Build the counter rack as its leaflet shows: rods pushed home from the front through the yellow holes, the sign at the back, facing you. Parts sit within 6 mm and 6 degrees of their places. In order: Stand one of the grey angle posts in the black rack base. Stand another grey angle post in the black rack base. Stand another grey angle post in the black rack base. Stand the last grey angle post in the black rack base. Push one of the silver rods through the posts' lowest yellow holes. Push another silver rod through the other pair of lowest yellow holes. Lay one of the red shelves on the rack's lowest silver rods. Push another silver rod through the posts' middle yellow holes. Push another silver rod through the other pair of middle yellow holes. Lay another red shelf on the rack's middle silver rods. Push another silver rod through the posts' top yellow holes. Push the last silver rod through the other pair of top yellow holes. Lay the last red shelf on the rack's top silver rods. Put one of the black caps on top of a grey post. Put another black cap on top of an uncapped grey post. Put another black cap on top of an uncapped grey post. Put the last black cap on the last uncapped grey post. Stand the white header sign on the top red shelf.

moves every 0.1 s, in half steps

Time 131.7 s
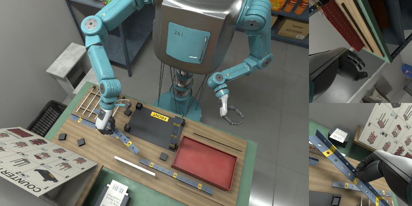C560 R452697331519598497432511428000t516540624i524552625m509551625e436633420 L604705347584519449554477581016t515469625i523437626m506438625e639682424

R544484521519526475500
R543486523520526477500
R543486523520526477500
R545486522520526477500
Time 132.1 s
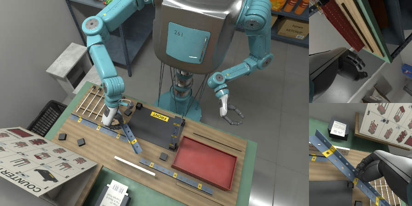C560 R462694336536593505423533445000t516540624i524552625m509551625e438632417 L604705347584519449554477581016t515469625i523437626m506438625e639682424

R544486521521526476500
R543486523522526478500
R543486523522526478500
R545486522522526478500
